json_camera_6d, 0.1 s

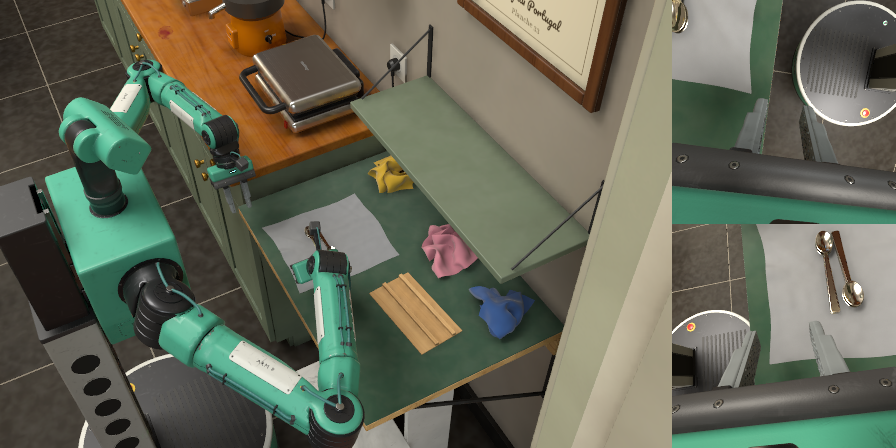R -70 102 1874, -27 4 96, 90 -34 27, 50. L -250 -50 2003, 19 87 45, -90 33 -27, 33. Base. Camera 1504, -5 -69 -72
{"right": {"position": [-0.070, 0.102, 1.874], "rotation": [-0.341, -0.938, -0.057, 0.900, -0.344, 0.269], "gripper": 0.050}, "left": {"position": [-0.250, -0.050, 2.003], "rotation": [0.383, 0.361, -0.850, -0.904, 0.335, -0.265], "gripper": 0.033}, "base": [0.000, 0.000, 0.000]}

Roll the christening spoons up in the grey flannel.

{"right": {"position": [-0.072, 0.101, 1.876], "rotation": [-0.342, -0.938, -0.057, 0.900, -0.344, 0.269], "gripper": 0.050}, "left": {"position": [-0.241, -0.046, 2.004], "rotation": [0.387, 0.382, -0.839, -0.904, 0.336, -0.264], "gripper": 0.033}, "base": [0.000, 0.000, 0.000]}
